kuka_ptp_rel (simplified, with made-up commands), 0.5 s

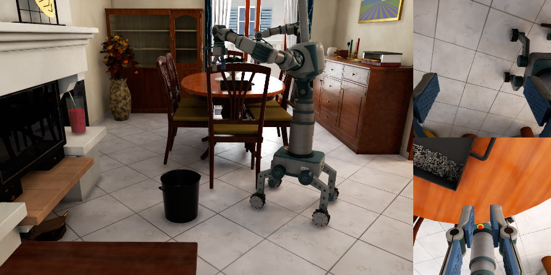R joints -20 131 30 100 124 -78 62, 488 -356 975, 0 0 -100, -56 -83 0, 19. L joints 160 80 -129 104 104 -108 22, 403 481 998, 0 0 -100, 0 -100 0, 96. Torso joints 225. Base. Camera -467 2146 1194, 47 -83 -31, -87 -50 0

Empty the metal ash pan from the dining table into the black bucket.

R: PTP_REL {A1 -12.34, A2 4.68, A3 -1.78, A4 -10.51, A5 1.43, A6 8.56, A7 11.64}
L: PTP_REL {A1 0.05, A2 0.06, A3 0.02, A4 0.06, A5 -0.01, A6 -0.05, A7 0.02}
